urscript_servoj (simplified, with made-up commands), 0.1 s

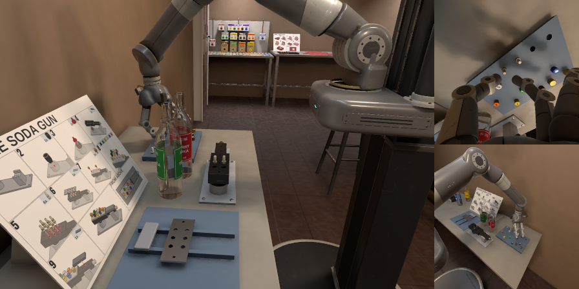R joints -9 56 -24 81 5 59 87, 685 -96 74, -5 -6 -100, -54 -84 8, 21, tips 0 -23 176, 30 122 159, 0 21 178, -30 124 157. Torso joints 761. Base. Camera 298 879 451, 15 -91 -39, -98 -17 2
servoj([-0.1528, 0.9819, -0.4272, 1.4080, 0.0942, 1.0276, 1.5150])
rq_move(220)
set_thumb([0.000, -0.023, 0.176])
set_index([0.030, 0.122, 0.159])
set_middle([0.000, 0.021, 0.178])
set_ring([-0.030, 0.124, 0.157])
set_torso([0.761])
set_base([0.000, 0.000, 0.0000])

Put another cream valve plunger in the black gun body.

servoj([-0.1503, 0.9944, -0.4221, 1.3962, 0.1023, 1.0153, 1.5210])
set_index([0.030, 0.126, 0.156])
set_torso([0.763])
set_base([0.000, 0.000, 0.0005])
